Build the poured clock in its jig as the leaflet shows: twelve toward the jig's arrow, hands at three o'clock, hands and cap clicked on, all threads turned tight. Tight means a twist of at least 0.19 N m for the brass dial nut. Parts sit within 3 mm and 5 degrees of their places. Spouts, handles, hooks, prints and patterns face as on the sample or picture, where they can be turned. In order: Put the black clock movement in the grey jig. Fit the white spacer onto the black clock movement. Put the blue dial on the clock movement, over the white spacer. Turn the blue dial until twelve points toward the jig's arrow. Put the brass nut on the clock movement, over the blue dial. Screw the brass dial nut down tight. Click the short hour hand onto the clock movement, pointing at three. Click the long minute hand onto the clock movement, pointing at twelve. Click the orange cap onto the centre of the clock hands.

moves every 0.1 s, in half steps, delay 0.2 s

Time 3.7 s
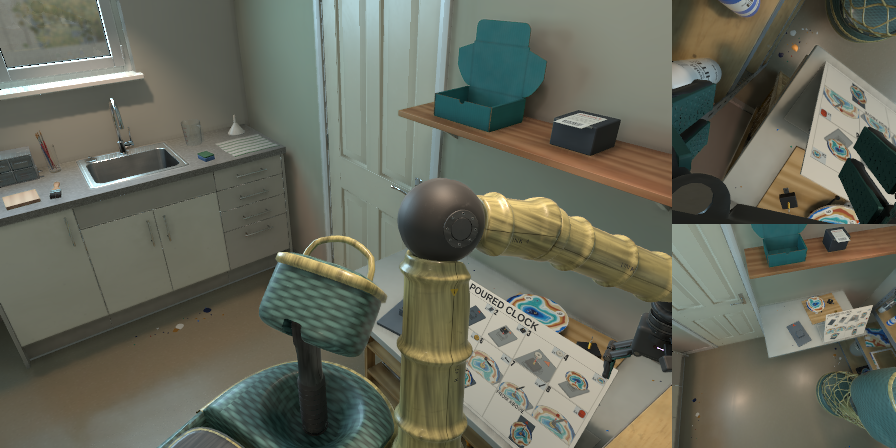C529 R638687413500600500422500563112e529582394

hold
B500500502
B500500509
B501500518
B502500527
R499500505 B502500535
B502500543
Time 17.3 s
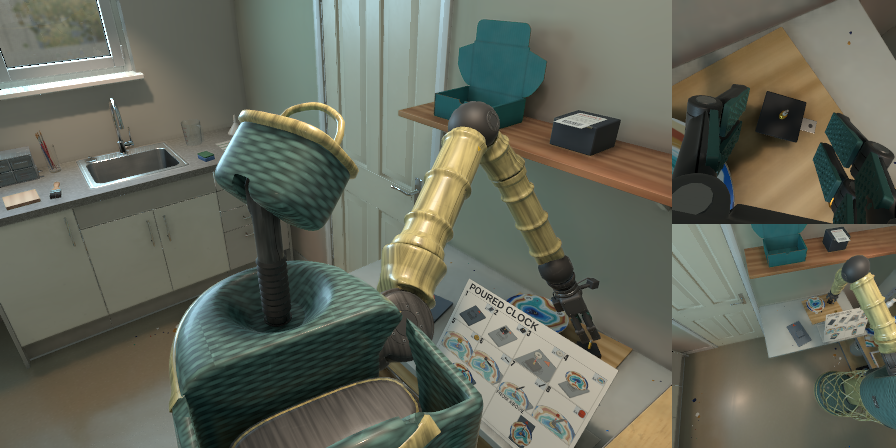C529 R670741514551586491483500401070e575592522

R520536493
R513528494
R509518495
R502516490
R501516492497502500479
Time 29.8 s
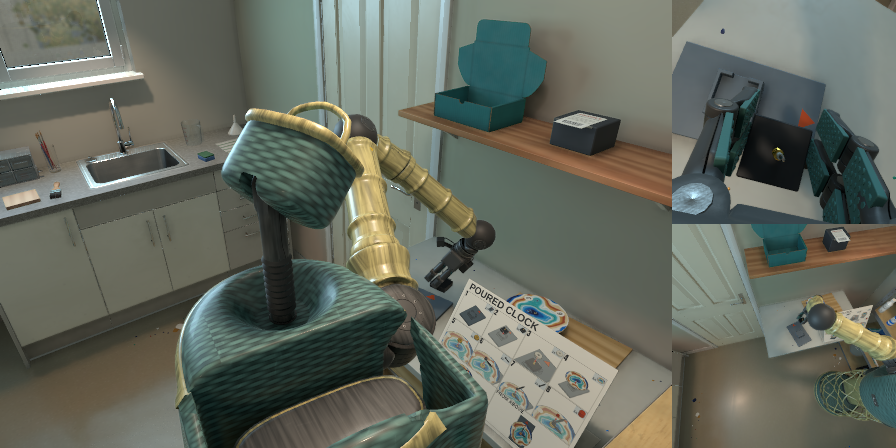C529 R570732569460585534565500576054e500602542

R440532472
R473532481
R490522488
R492508494
hold
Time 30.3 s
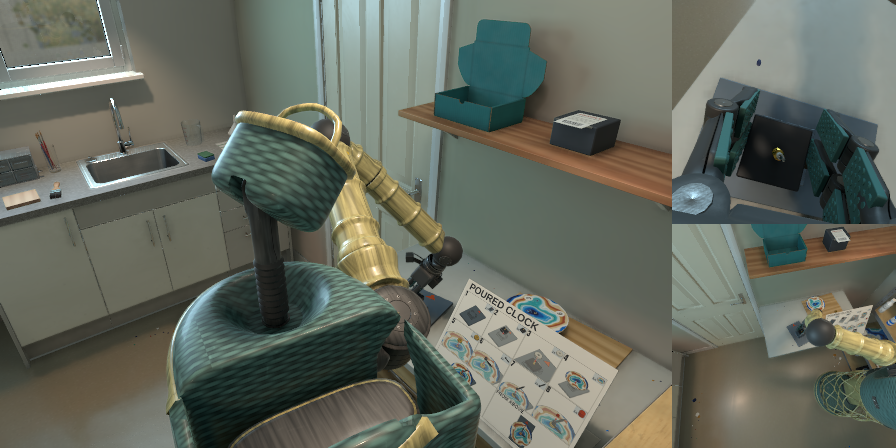C529 R549741563461585534565500576054e488604541

R496498498
hold
R503500500
hold
hold
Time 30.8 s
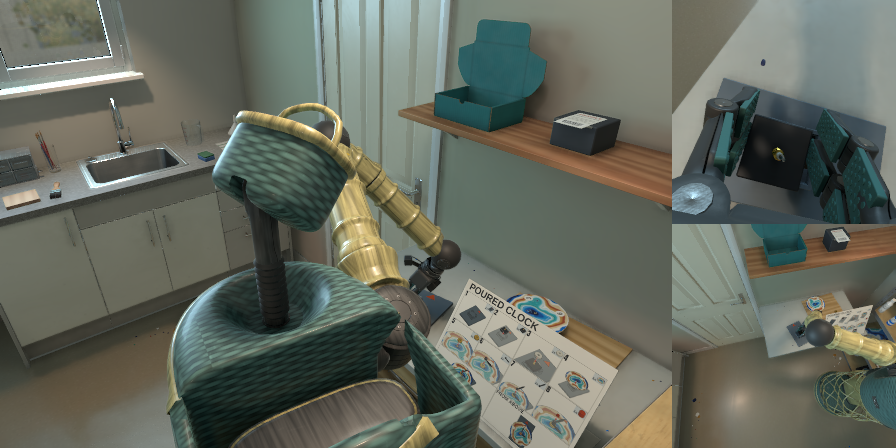C529 R548742562461585534565500576054e487605541

hold
R500496497
hold
R502496499
hold
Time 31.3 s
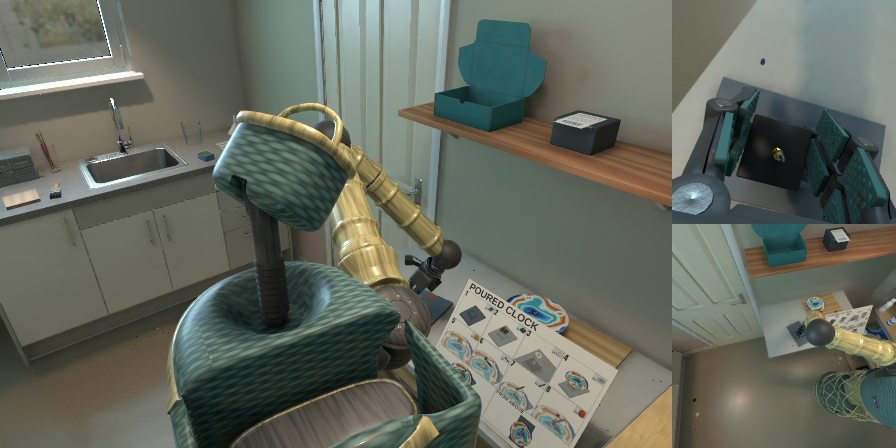C529 R548742562460585534565500576054e488605541

hold
hold
R501500502
R502500506
R508500512
R511502517
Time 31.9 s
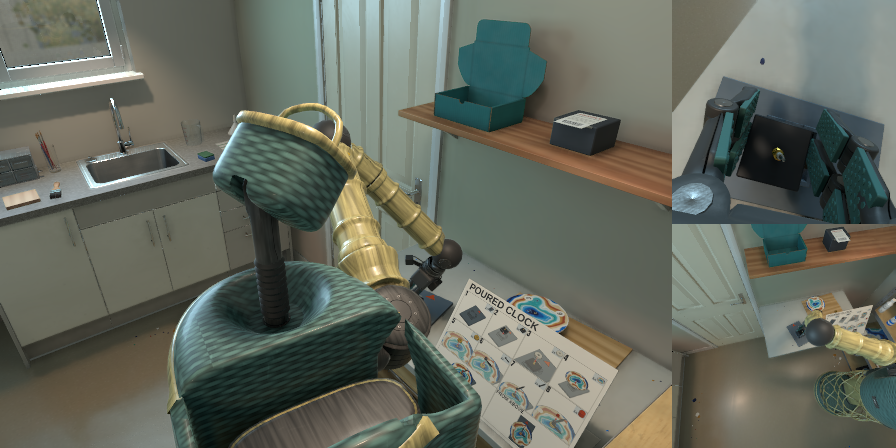C529 R549741562460585534565500576054e488605541

R509510514
R505518509
R501522504
R500524500
R500522500
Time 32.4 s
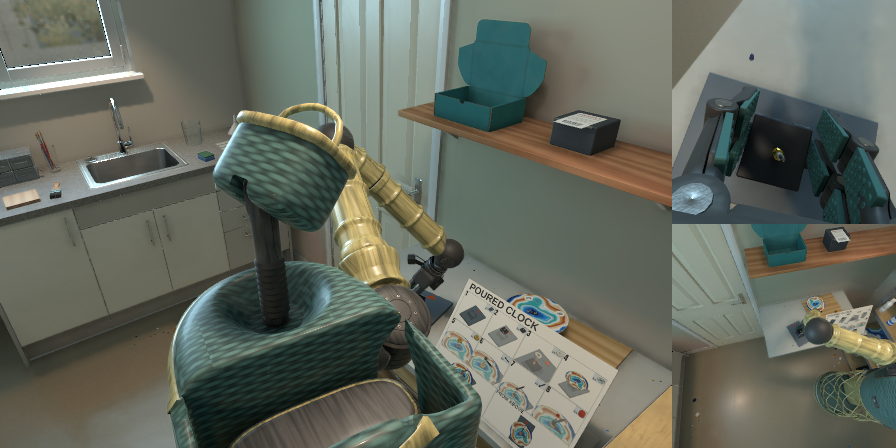C529 R551744565460585534565500576054e490607543

R500518500
R499514498
R499510498
R499506498
R499504498
